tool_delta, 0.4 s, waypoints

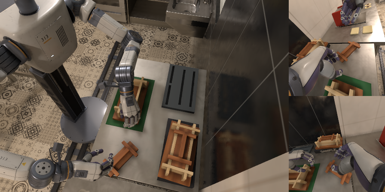R -145 751 198, 37 64 67, 88 0 -48, 27, tips 15 25 124, 21 68 125, 4 68 125, -12 68 121, -28 70 109. L -87 819 373, -20 97 -16, -42 7 91, 33, tips 15 -23 124, 21 -71 125, 4 -71 125, -13 -71 122, -28 -73 109. Base. Camera 945, 1 85 53, 100 -1 0

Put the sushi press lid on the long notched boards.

R500500500500500500501t500500500i500500500m500500500l500500500 L561395529506516464501t500500500r500500500l500500500 B500500500
